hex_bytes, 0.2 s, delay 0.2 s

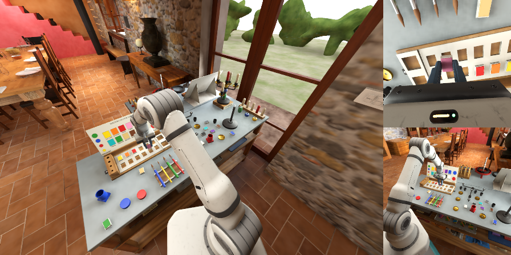R -281 660 529, 1 100 1, -86 1 -52, 25. Base. Camera 745, 0 68 73, 100 0 0

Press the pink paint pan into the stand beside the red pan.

72389E8758097F379EFCF800800800
